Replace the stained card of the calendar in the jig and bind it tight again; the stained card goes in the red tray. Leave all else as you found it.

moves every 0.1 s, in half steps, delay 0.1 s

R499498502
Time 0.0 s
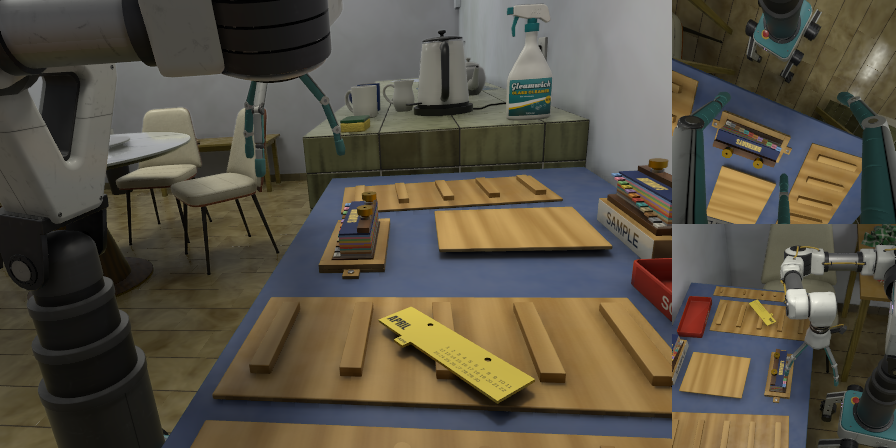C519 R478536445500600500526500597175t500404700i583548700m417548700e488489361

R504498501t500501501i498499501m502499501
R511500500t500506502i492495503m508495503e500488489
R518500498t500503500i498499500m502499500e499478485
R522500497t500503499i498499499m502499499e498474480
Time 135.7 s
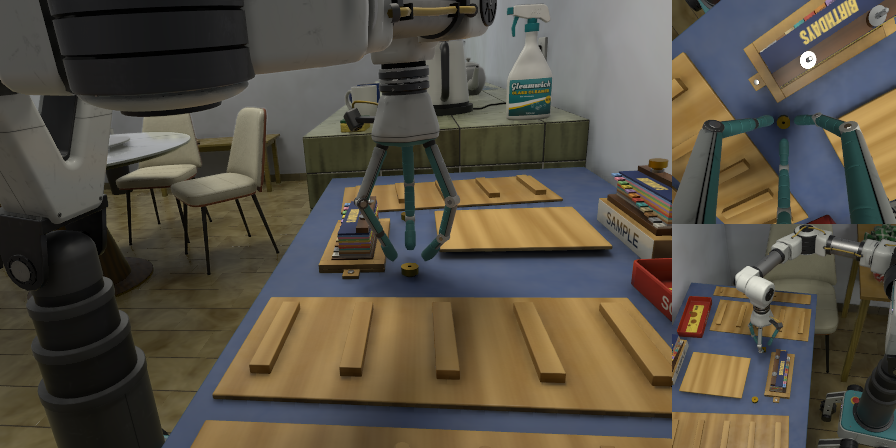C519 R522563399500600500594500534034t500476699i520512699m480512699e477492323

R497534501t500504499i495497499m504498499
R499526502t500500501i500500501m499501501
R499514502t500504500i498499501m502499501
Rt500501500i499499500m501499500
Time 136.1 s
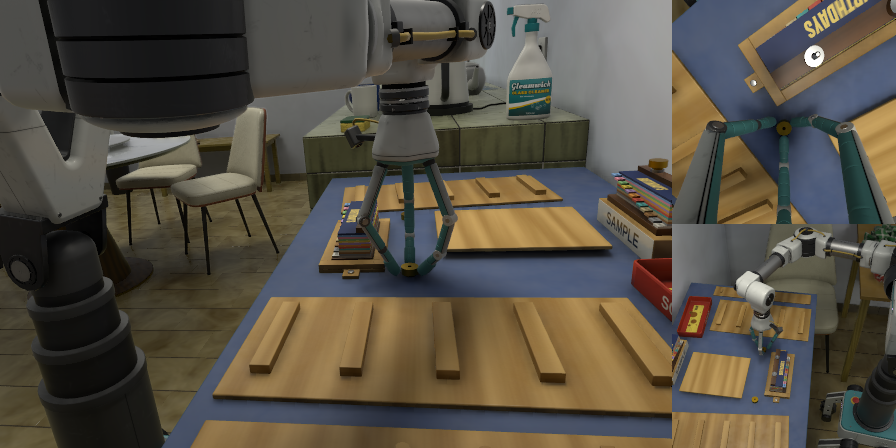C519 R522568399500600500594500534027t500479699i516509699m483510699e477495323

Rt500507498i492495498m508495498
Rt500504500i497499500m503498500
Rt500498501i501501501m498501501
Rt500501500i497498499m503499499
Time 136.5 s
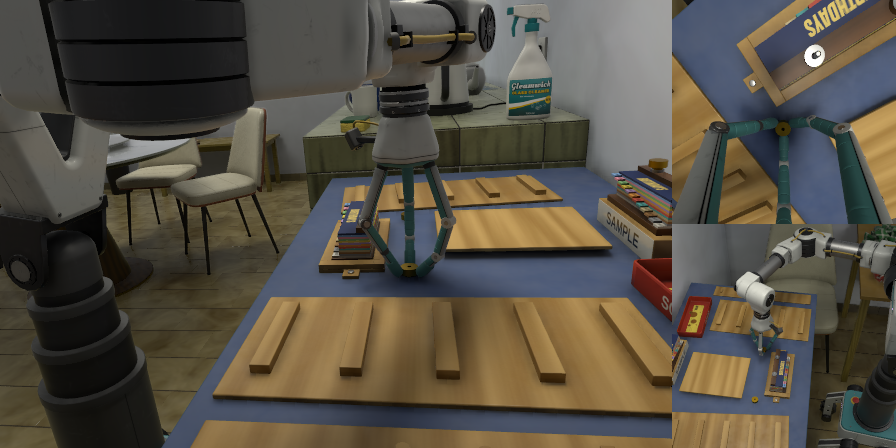C519 R522569399500600500594500534021t500483699i514508699m485508699e477495323

Rt500506498i491494497m509495497
Rt500512496i486492495m514492495
hold
Rt500510497
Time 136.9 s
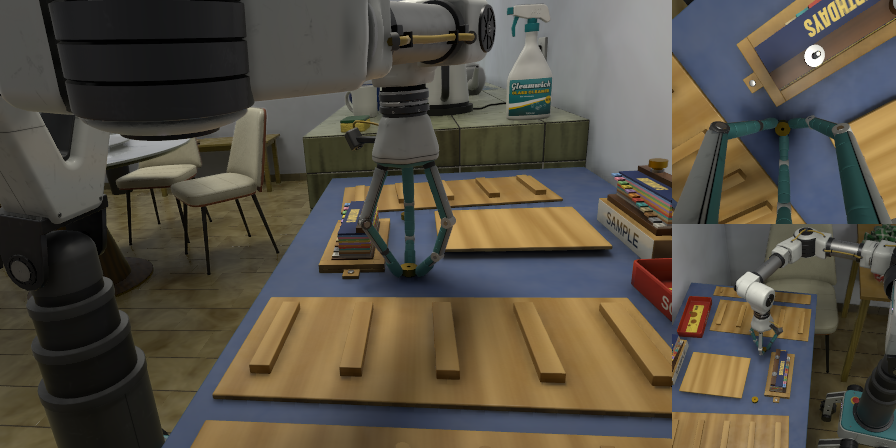C519 R522569399500600500594500534018t500483699i512507699m487508698e477495323

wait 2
R499488502i488492495
R499474502
R499446502500494500500
R497424503500490500500
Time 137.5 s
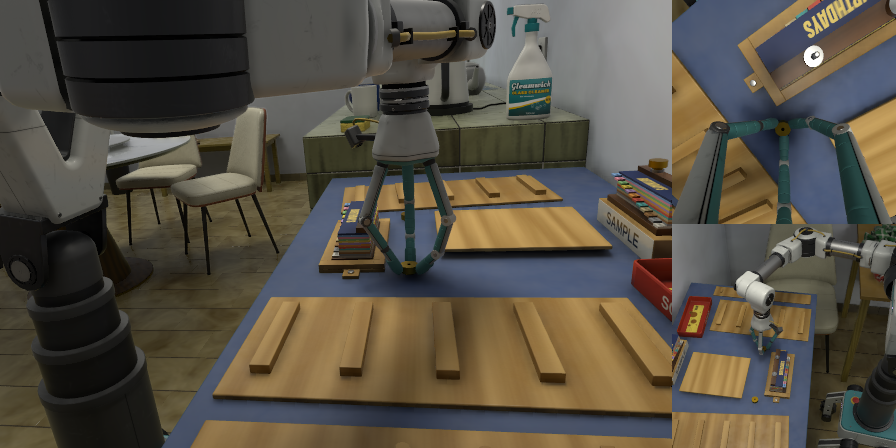C519 R522567399500600500594500534018t500484698i512507699m487508698e477495323

R496408505500486500500
R492406512500484500500
R481424529498484499500
R466448548498484499500
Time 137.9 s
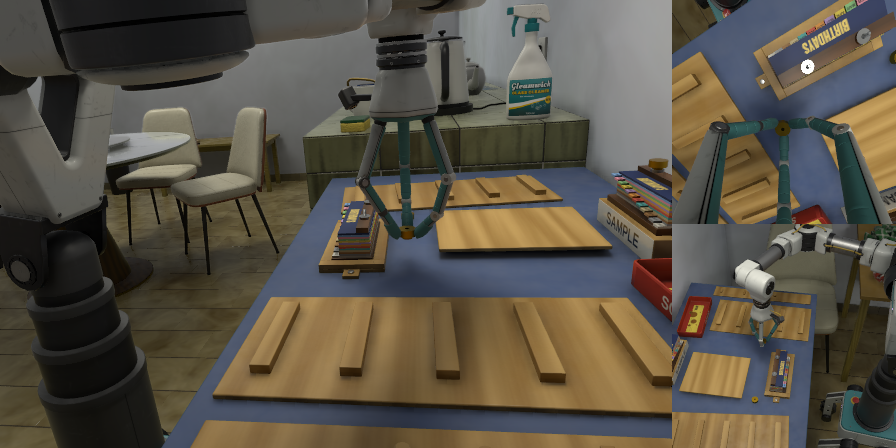C519 R522553400500600501591500541018t500484698i512507699m487508698e477487323

R452472570500484500500
R443486584500486500500
R447498579500488500500
R456504565500490500500
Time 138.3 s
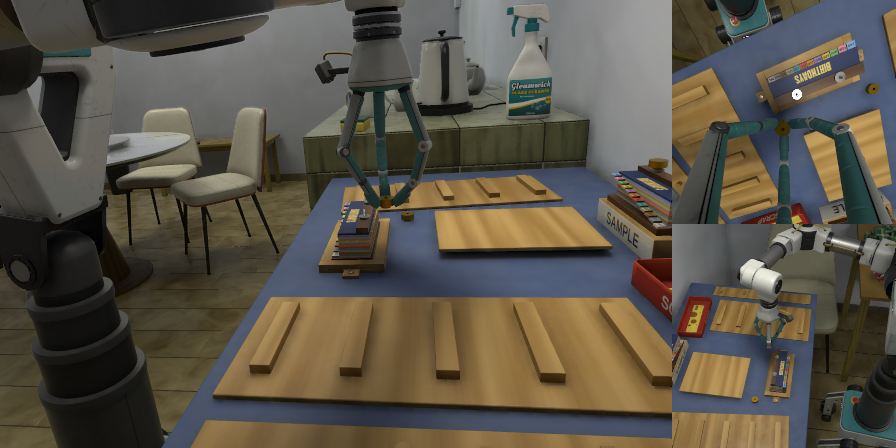C519 R515546410500600500587500550018t500484698i512507699m487508698e480484329

R473512541
R484518522
R492514510
hold
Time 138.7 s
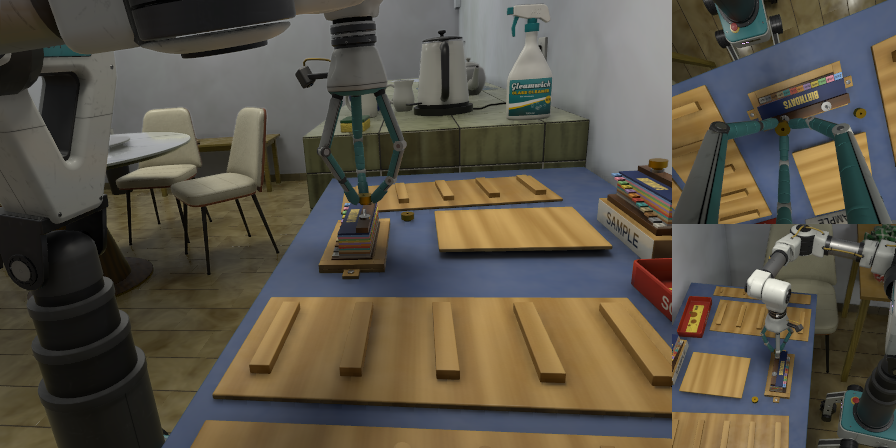C519 R509548419500600500585500553018t500484698i512507699m487508698e483485334

Rm511492496
hold
R499498502
hold
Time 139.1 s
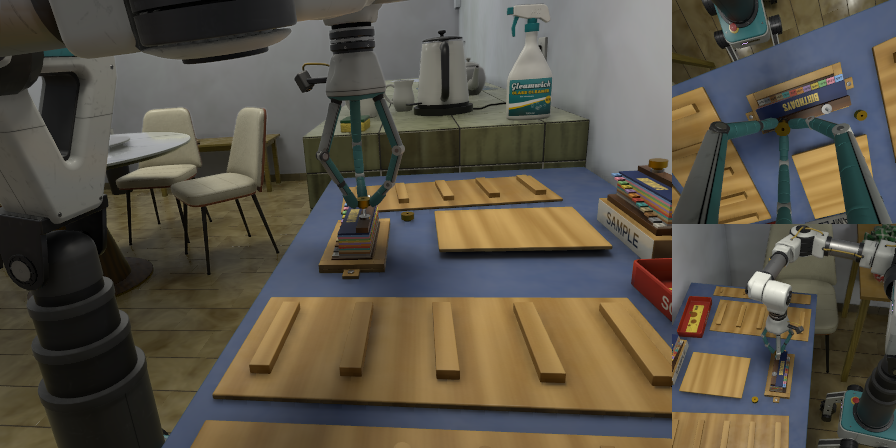C519 R509549419500600500585500553018t500483698i512507699m487508698e483485334

R501502503i489491496
R501504504500498500500
R501506504500494500500
R501506504500488500500
R499506504498478499500
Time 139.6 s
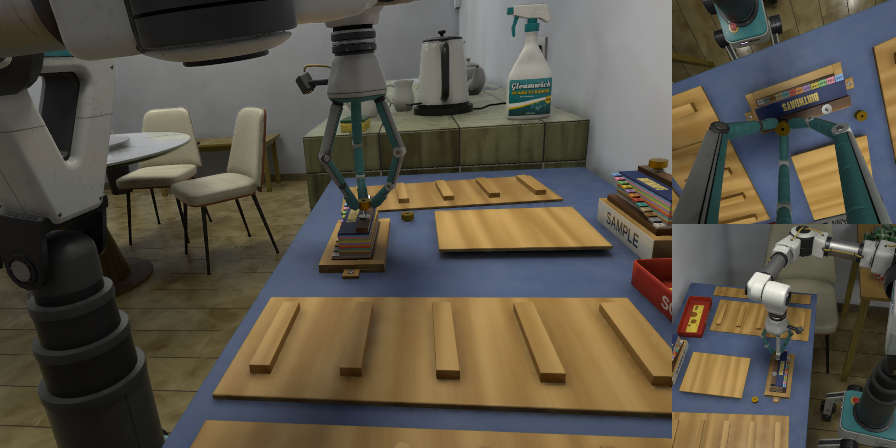C519 R509550419500600500584500554018t500483699i512507699m487507698e483486335

R499504504498468499500
R497504501500462500500
R497504501500460500500
R497504501500464500500
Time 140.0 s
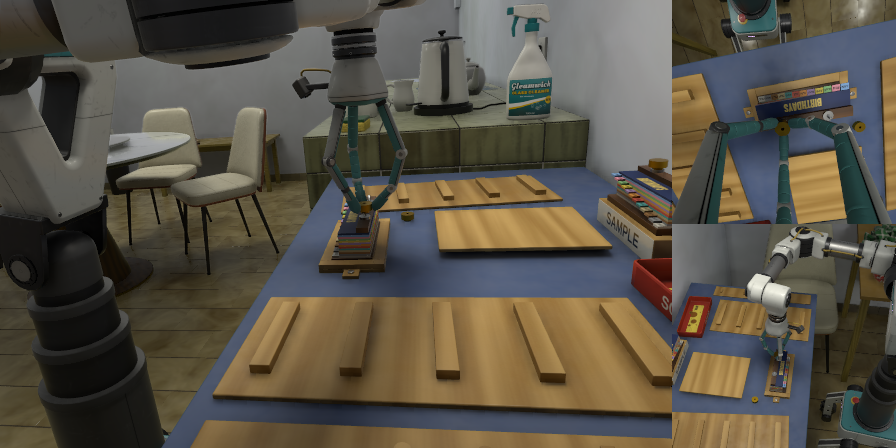C519 R509551419500600500574500568018t500483699i512507699m487507698e483486335

R499502502500470500500
R499500502500482500500
hold
hold
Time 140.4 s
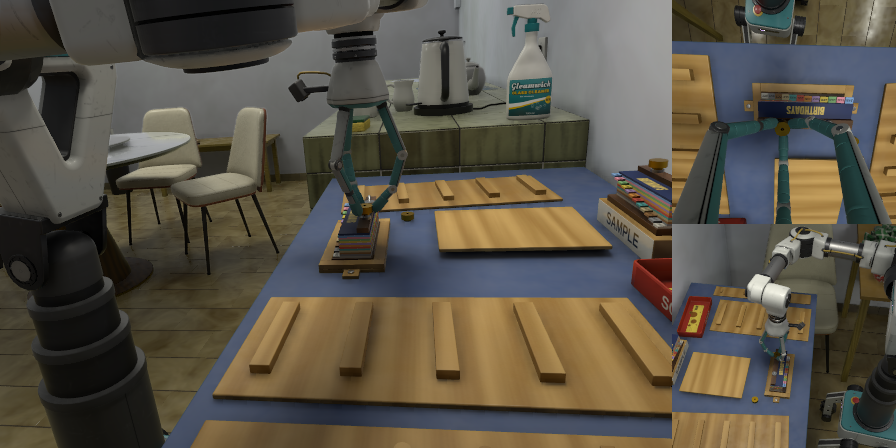C519 R509552419500600501560500580018t500483699i511507699m486507698e483487335

hold
R497500501498548499500
R498500499498598499500
R496500501500634500500e499496497
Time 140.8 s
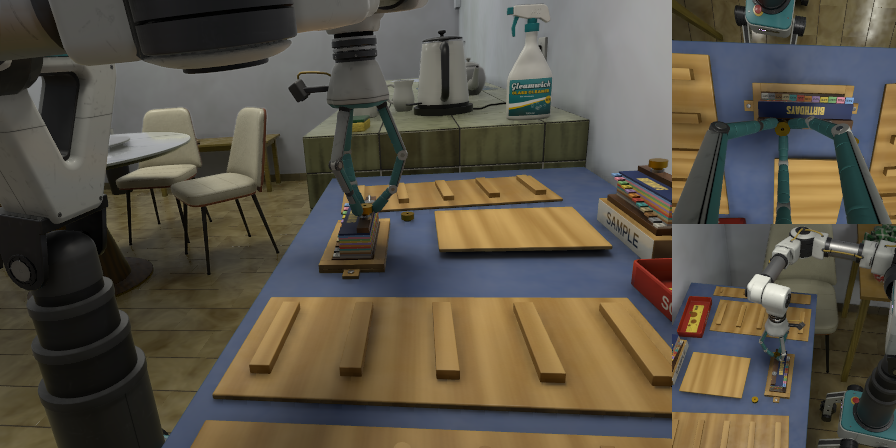C519 R509552419500600500564500577018t500483699i512507699m487507698e483487335

R496500501500644500500
R497498501500648500500
R497500501500648500500
R497500503500648500500t500509498i488491495m510490496
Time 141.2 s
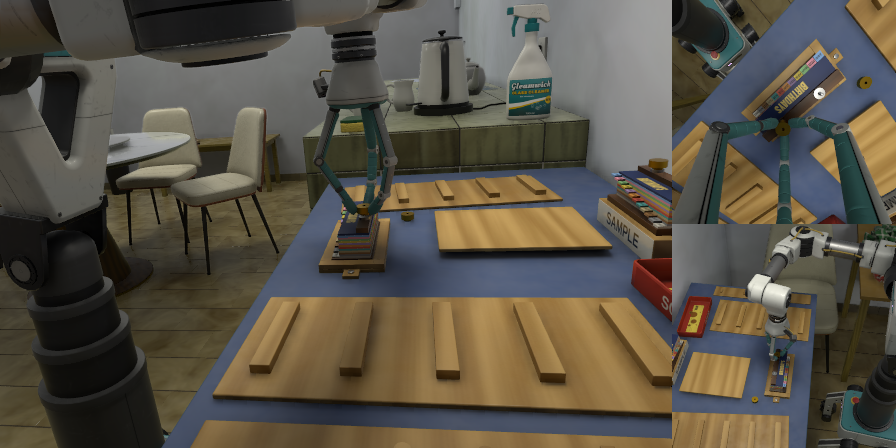C519 R509552419500600500600500503018t500484699i512506699m487508698e483486335

R497500503500646500500
R497498503500646500500
R497500503500646500500
R496500505500648500500
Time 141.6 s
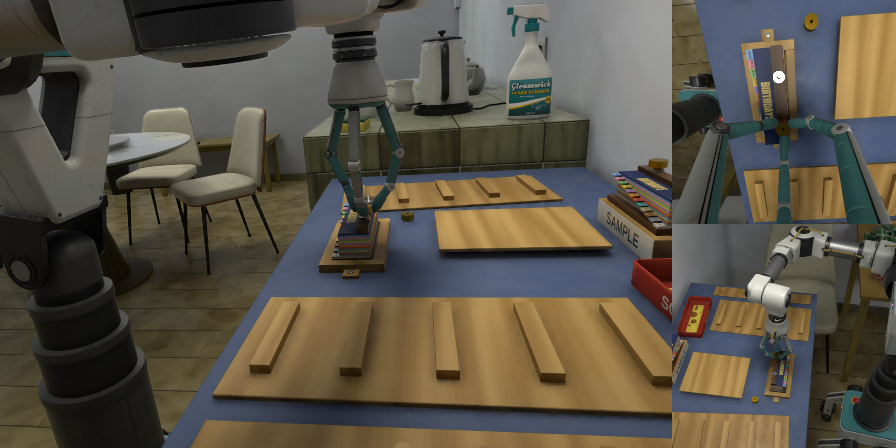C519 R509552419500600500565500424018t500484699i512506699m487508699e483486335

R496500505500648500500i487492494
R496500505501648498500
R498500506501646498500
R498498506500646500500
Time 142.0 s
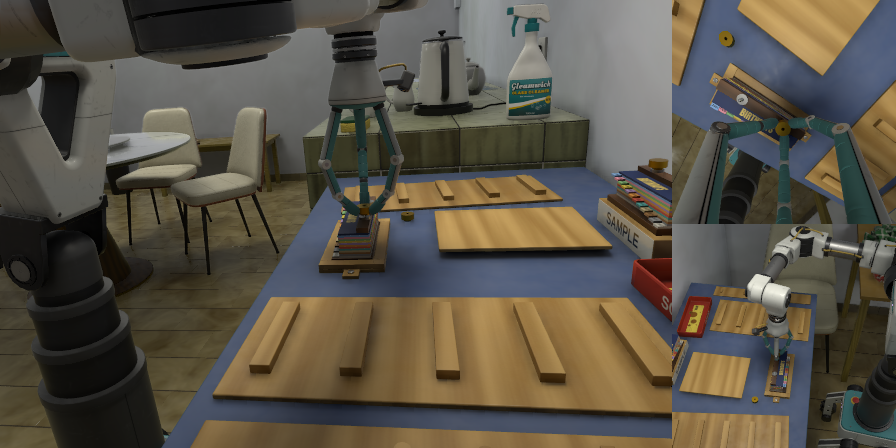C519 R509552419500600500481500402018t500484699i512507699m487508699e483486335

R499498504500648500500
R499498504500648500500
R499498504500648500500
R499500504500648500500e499496497
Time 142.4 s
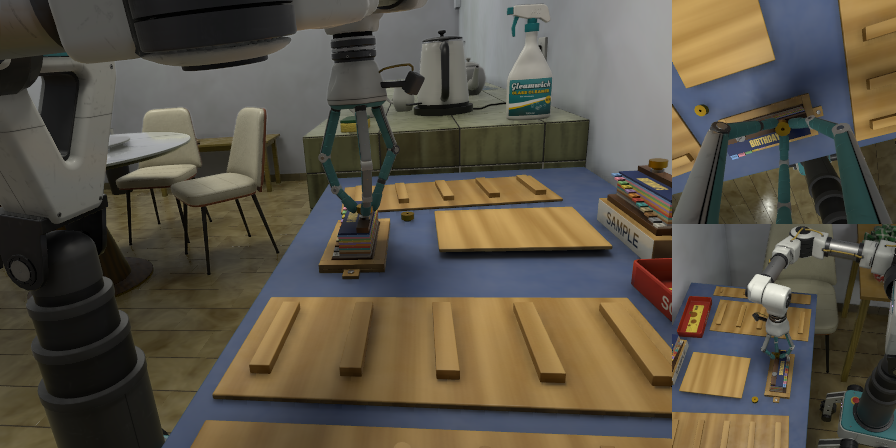C519 R509552419500600500412500453018t500483699i512507699m487508699e483487335

R501500503500648500500
R499498502500646500500
R499498502500646500500
R499500502500648500500i488493496m510490496
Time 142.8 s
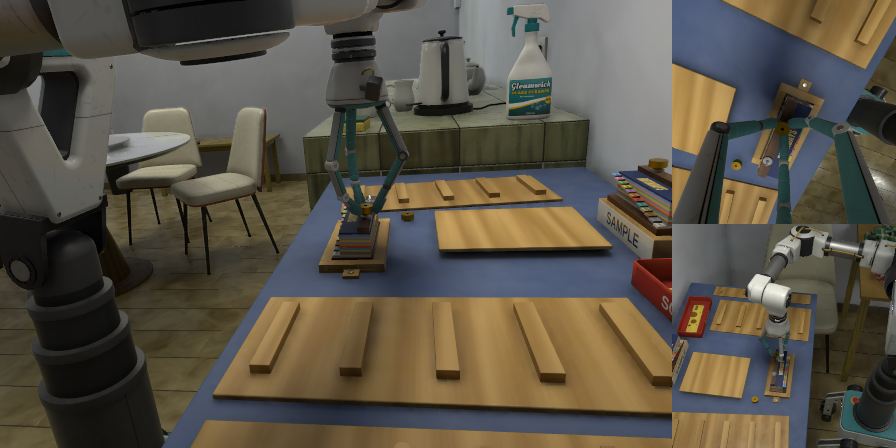C519 R509552419500600500408500539018t500483699i512506698m487507699e483486335

R499500502500648500500t500507498i491495497m508493497
R499500502500648500500t500502499i497498499m503498499
R499500502500638500500t500499500i501500500m500501500
R499498502500598500500t500498500m499500500
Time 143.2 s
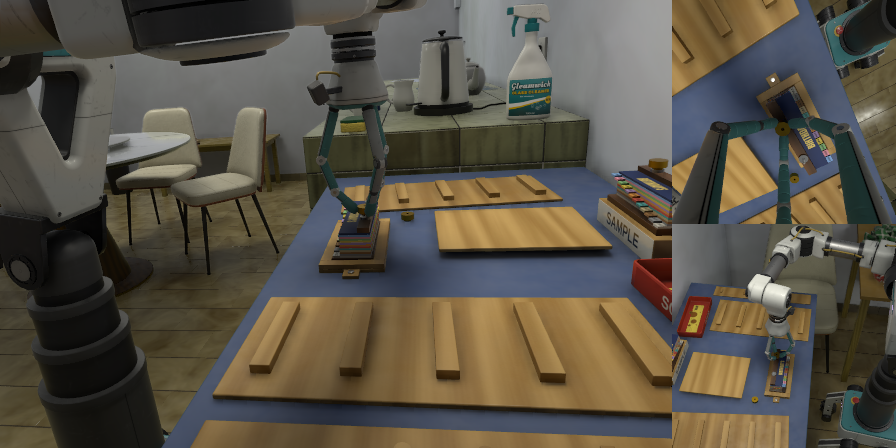C519 R509552419500600500473500596018t500483699i512507699m487508699e483486334

Rt500498500i501501500m498500500
R497498501500516500500t500497500i501501500m497500500
Ri502501499
Rt500499500
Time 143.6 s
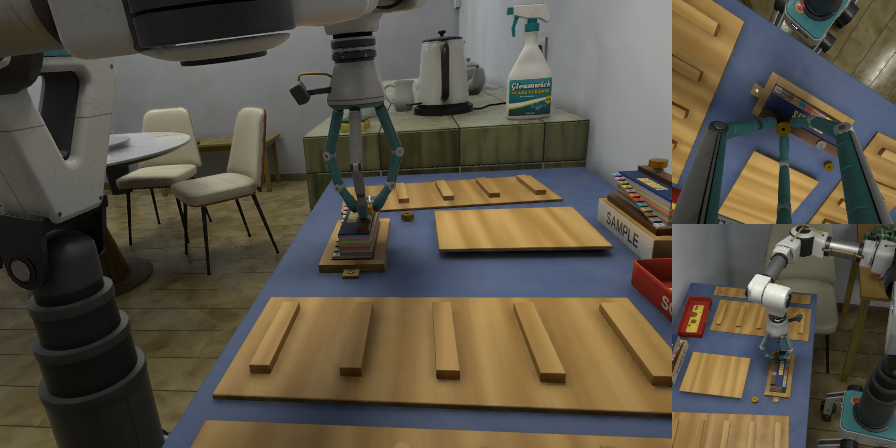C519 R509552419500600500516500599024t500480699i515508699m484509699e482486334

R499498502500492500500i503502500m498501500
R499498502500450500500
R499498502500402500500t500499500i502502501
R499498504498368499500
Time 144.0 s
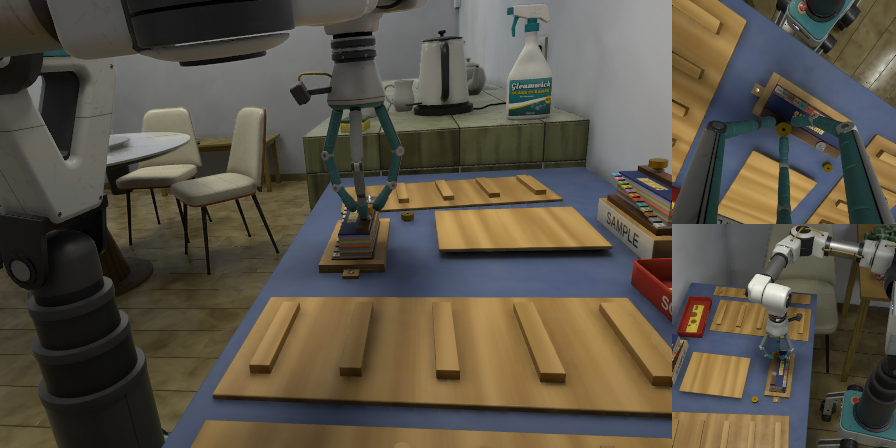C519 R509552419500600500507500600028t500479699i517509699m482510699e482486334

R499498504498358499500
R499498504498354499500
R497498501500354500500
R497498501500352500500
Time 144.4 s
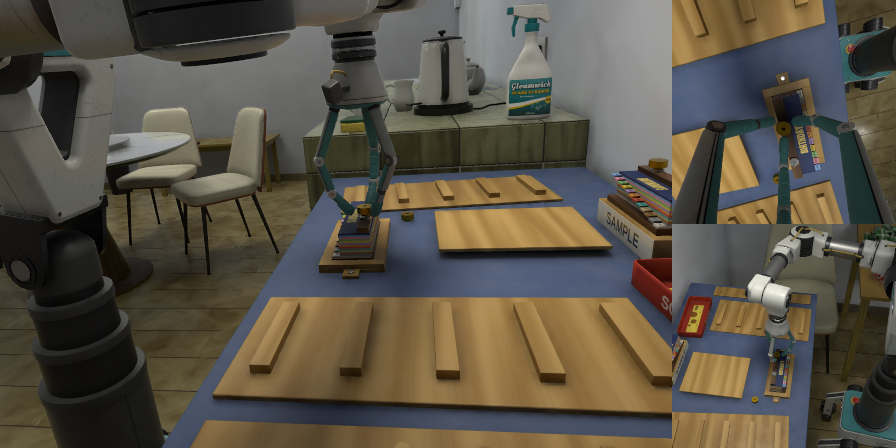C519 R509552419500600500432500573030t500478699i518510699m482511699e483486335

R497500501500352500500
R499500502500352500500
R499498502500352500500
R499498502500352500500
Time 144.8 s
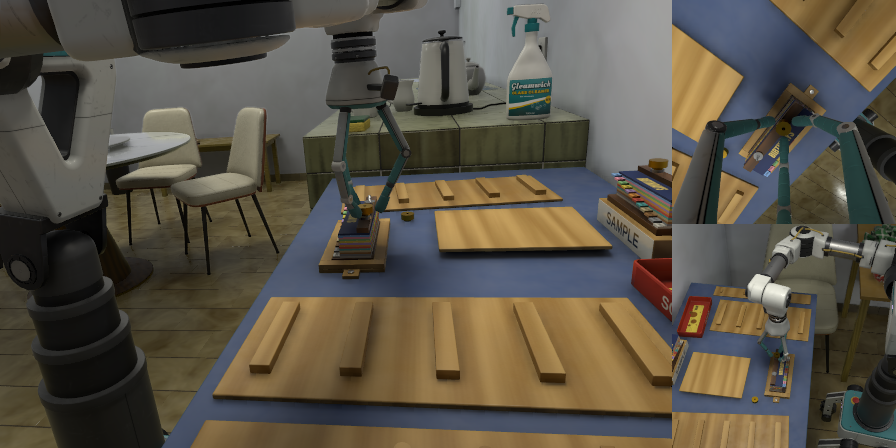C519 R509552419500600500400500492030t500478699i518510699m482511699e482486334

R499498504500352500500
R499498504501354498500
R497498503501354498500
R497498501501352498500
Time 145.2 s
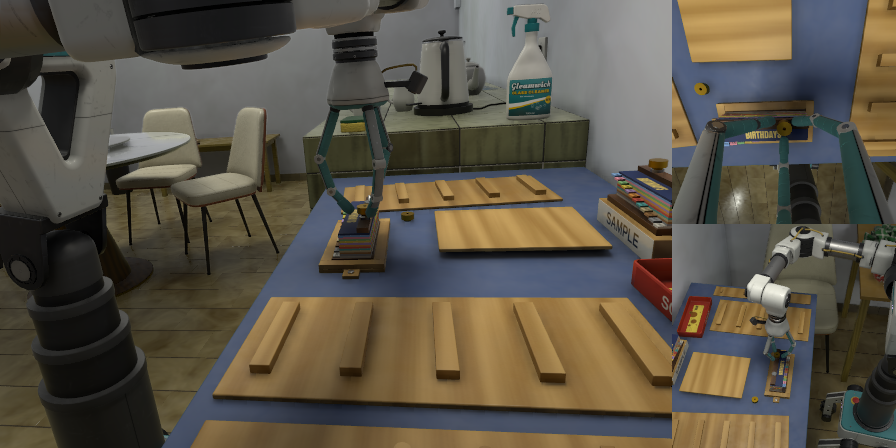C519 R509552419500600500444500417030t500478699i518510699m482511699e483486335

R497498501498352499500
R499498502498352499500
R499498502498354499500
R499498502500354500500
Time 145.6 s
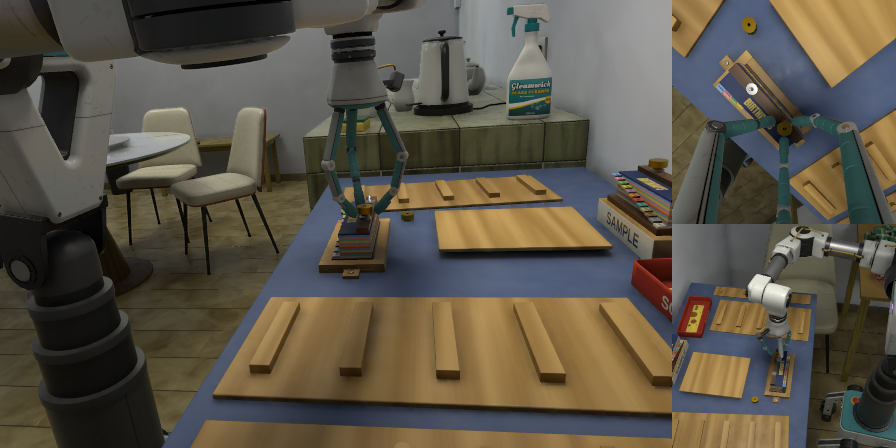C519 R509552419500600500530500405030t500478699i518510699m482511699e483486335

R499498502500352500500
R499498502500352500500
R499500502500352500500
R497500503500352500500
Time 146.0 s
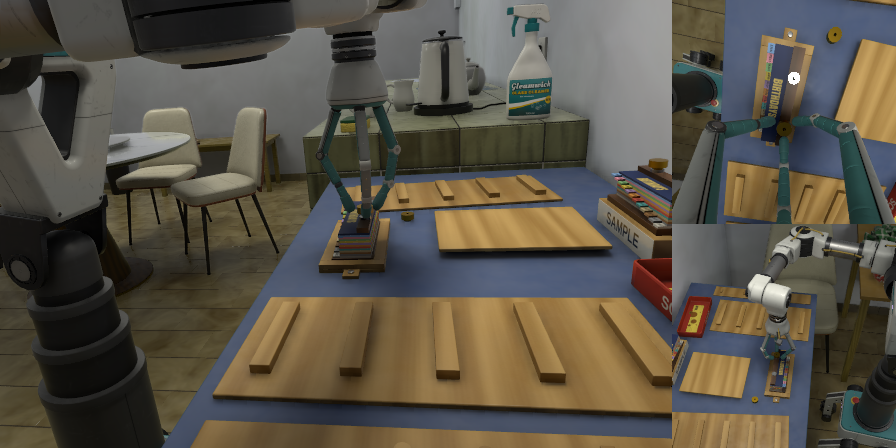C519 R509552419500600500593500464030t500478699i518510699m482511699e483486334

R497498503500352500500t500502500i498499500m502499500
R499498502498354499500t500504500i496498500m504498500
R499498502498362499500t500504500
R499498502498402499500t500504500i496498500m503498500
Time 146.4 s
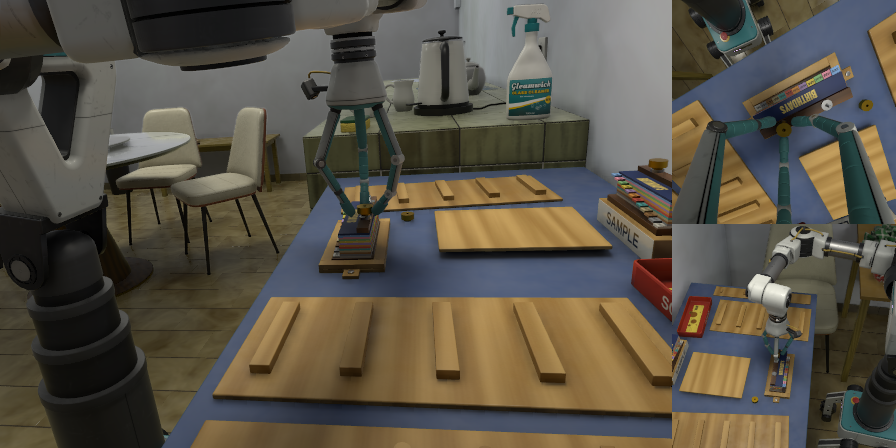C519 R509552419500600501587500550026t500480699i516509699m484510699e482487334

Rt500504500i497498500m499500500
R497498503500484500500t500504500i501500500m499500500
Rt500503499i496497498m505497498
R499498502t500506497i490493496m511494496
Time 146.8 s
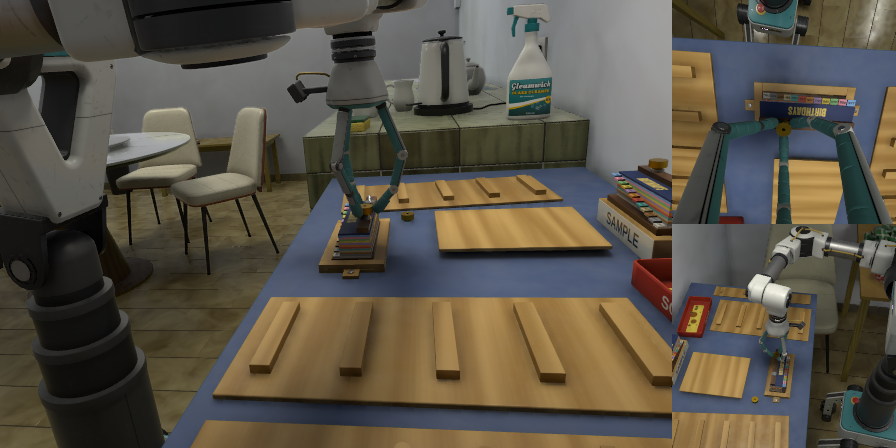C519 R509552419500600500558500582021t500484700i514509700m484509699e483486334

Rt500507497i488493496m513493496
R499498502500508500500t500506498i491495497m509495497
R499498502500550500500
R499498502500598500500
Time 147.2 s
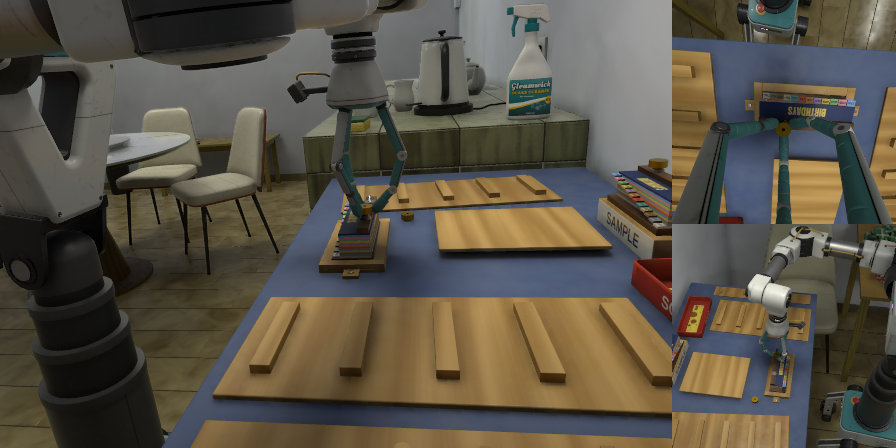C519 R509552419500600500558500581019t500484699i513508699m486508699e482487334

R499498502500632500500
R497498503500642500500
R497498503500646500500
R497498503500648500500m507494498
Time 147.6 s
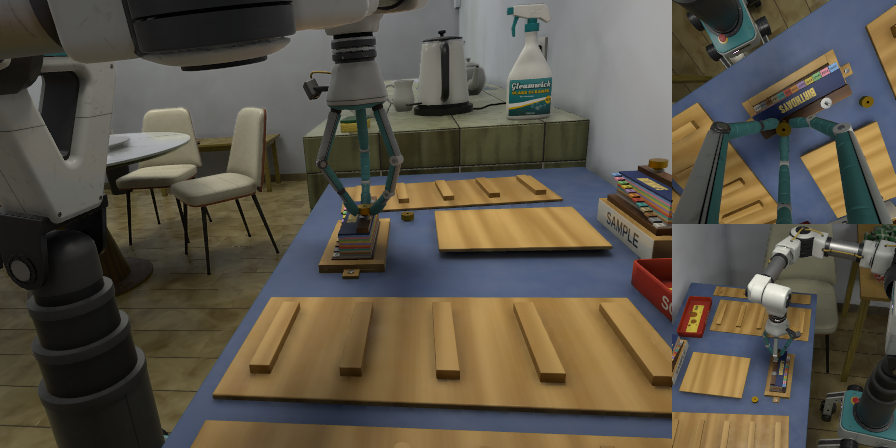C519 R509552419500600500596500526019t500484699i513507699m486509699e483487334

R499498502500648500500
R499498502500648500500t500507498i490495497m508493497
R499498502500648500500t500506498
R497498503500648500500
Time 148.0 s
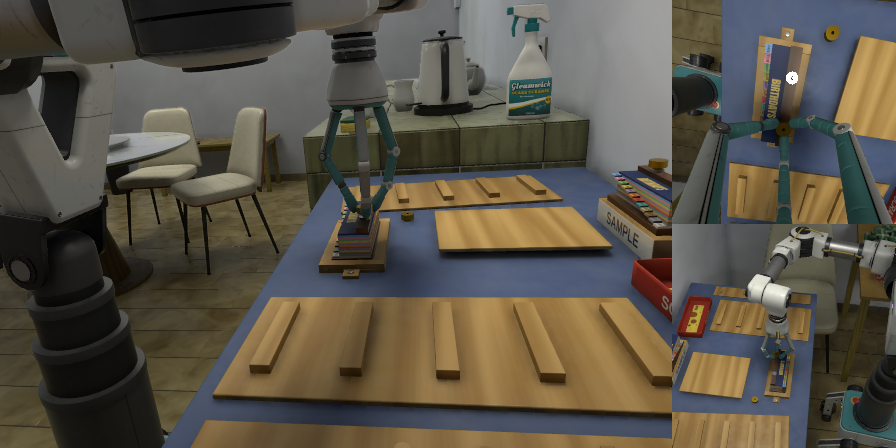C519 R509552419500600500581500441019t500485699i513508699m486508699e483487335

R497498503500646500500e499496496
R497498503500646500500i491496497m507493497
R499498502500648500500
R499498502500648500500
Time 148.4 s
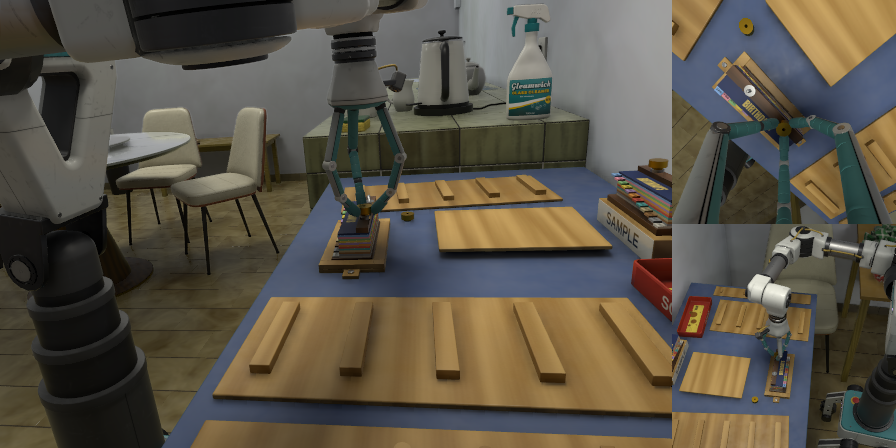C519 R509552419500600500505500400019t500484699i513508699m486508699e483486334

R499498504500648500500
R497498503500648500500t500507498i490495496m509493497
R497498503500648500500t500506498m508493497
R497498501500648500500
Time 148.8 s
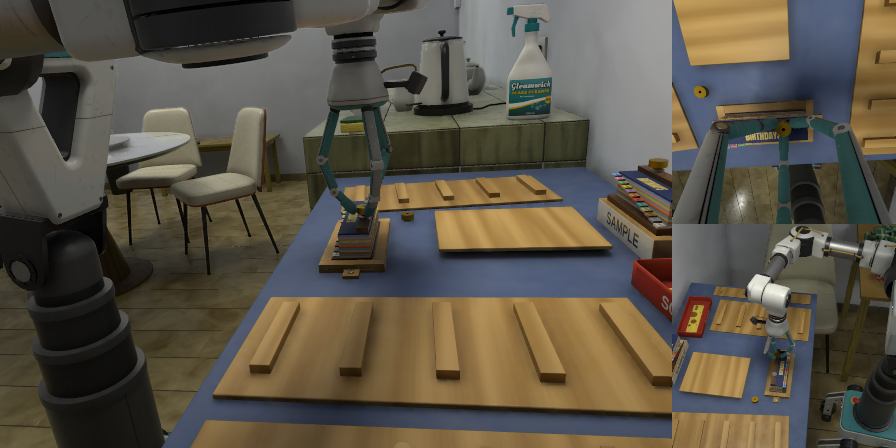C519 R509552419500600500425500434019t500484699i513508699m486508699e483486334

R499498502500648500500t500508498i489495497m509493497
R499498502500648500500t500507498i491496497m508494497
R499498504500648500500t500506498i492496497m507494497
R499498504500648500500
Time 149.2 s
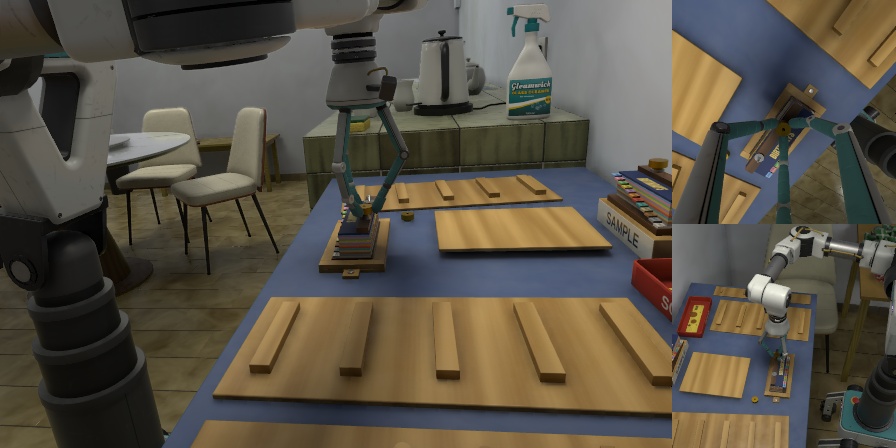C519 R509552419500600500402500518019t500484699i513508699m486508699e483486334

R499498502500646500500t500507498i490495497m509493497
R499498502500646500500t500505499i494497498m505496498
R499498502500648500500t500502499i498499499m502499499
R499498502500640500500t500499500i501500500m499500500
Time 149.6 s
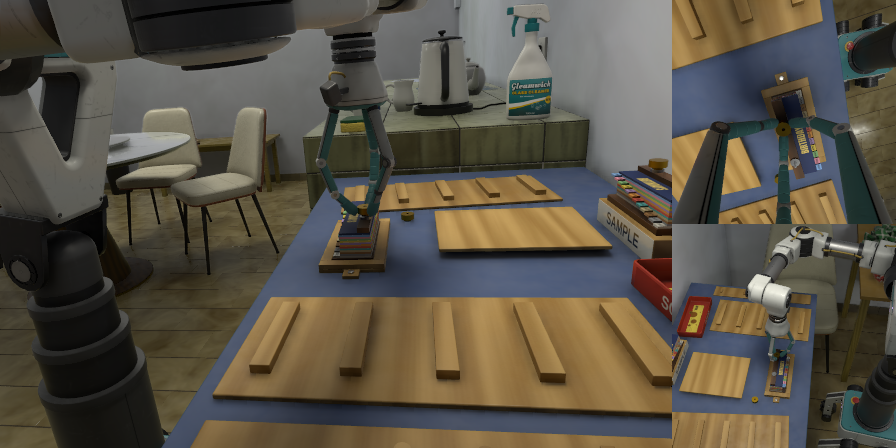C519 R509552419500600501452500588019t500484699i513507699m486508699e483487334

R499498502499598502500i501501500m499500500
R497498501499550502500t500498500i501501500m498500500
Rt500497500i502502500m498501500
hold
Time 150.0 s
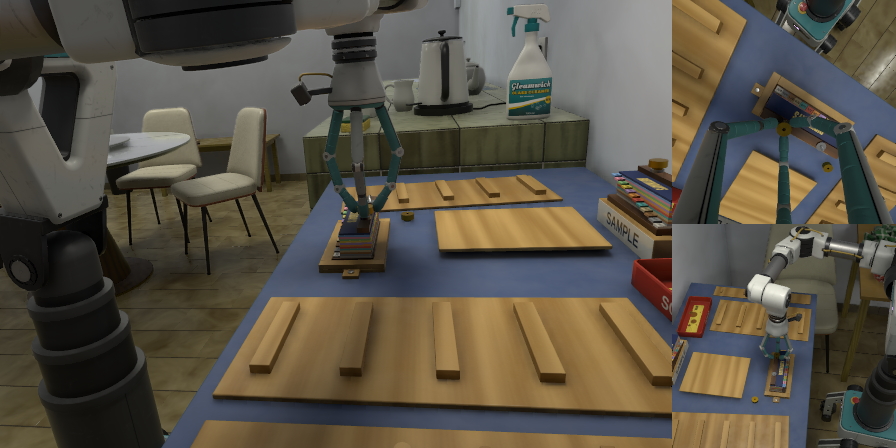C519 R509552419500600500515500599023t500482699i515508699m484509699e483487334

Rt500499500i502502500m498501500
R499498502500492500500t500499500i502501500
R499498502500450500500m499501500
R499498502500404500500
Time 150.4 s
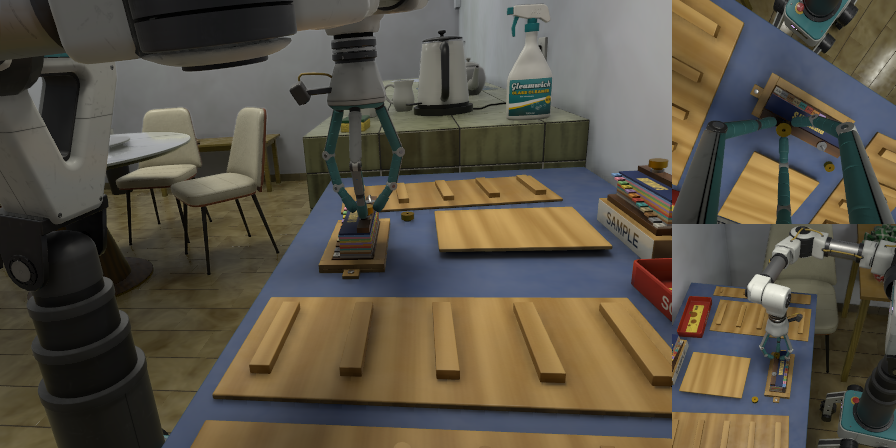C519 R509552419500600500515500599028t500480699i517510699m482510699e483487334

R499498504501370498500
R499498504501356498500t500499500i501500500
R499498502499352497500
R497498501498352499500
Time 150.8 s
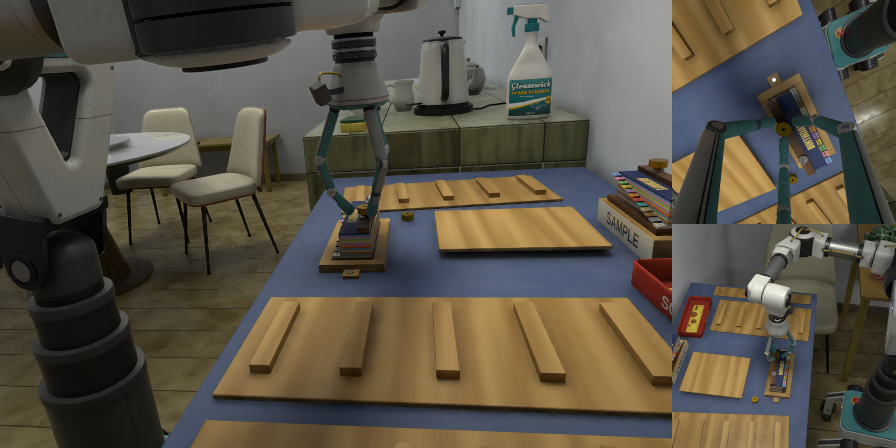C519 R509552419500600501450499587030t500479699i518510699m481511699e483487334

R497498501498352499500
R499500504500354500500
R499500502500354500500
R499498502500352500500
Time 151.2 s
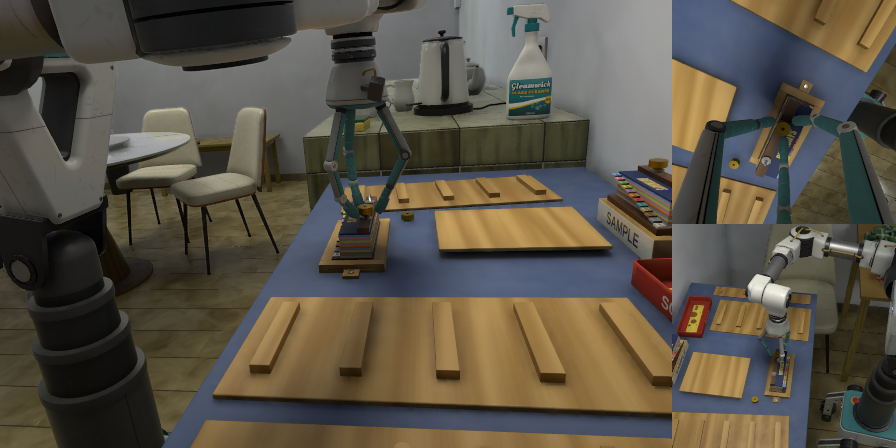C519 R509552419500600500401500515030t500478699i519510699m481511699e483487334

R497498501500352500500
R499498502500352500500
R499498502500352500500
R499498504500352500500
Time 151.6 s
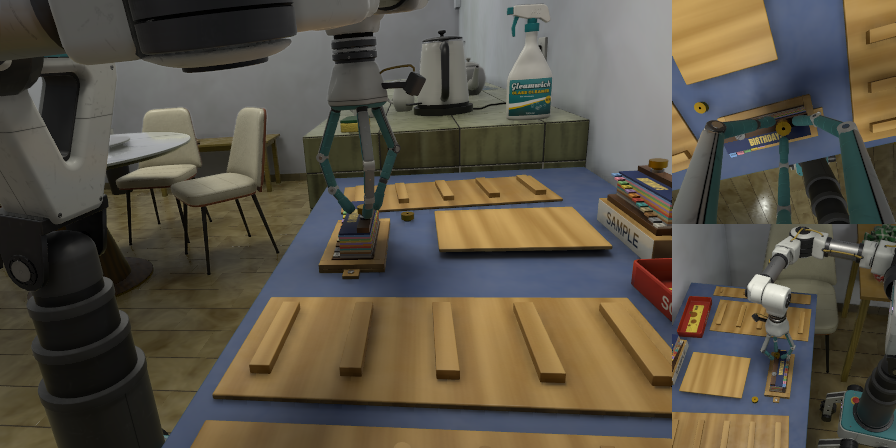C519 R509552419500600500427500432030t500478699i519510699m481511699e483487334

R497498503501354498500
R497498503501354498500
R497498501500352500500
R499498502500352500500
